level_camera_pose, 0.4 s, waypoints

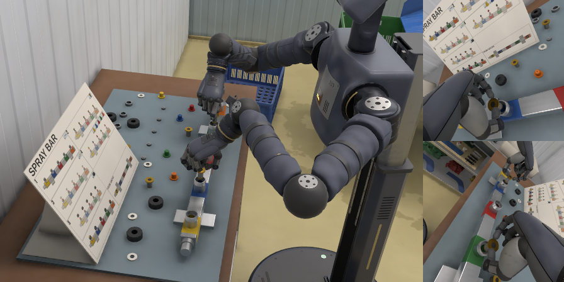R 62 940 1486, 0 100 0, -22 0 -98, 11, tips 18 28 107, 18 63 108, 6 45 63, -10 42 56, -22 42 51. L 21 939 1206, 0 100 0, 99 0 13, 11, tips 18 -28 107, 18 -63 108, 6 -45 62, -10 -43 56, -22 -41 51. Camera 1063, 3 57 82, 100 -5 0
R515735621500600500478500402011t500500500i500500500m500500500r500500500l500500500 L505735552500600500599500513011t500500500i500500500m500500500r500500500l500500500

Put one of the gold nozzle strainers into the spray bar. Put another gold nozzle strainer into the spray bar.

R515736621500600500478501402000t501508496i501491496m500499501l501499501 L505736551500600500599500513000t500493496i501510496m500501501l501501500
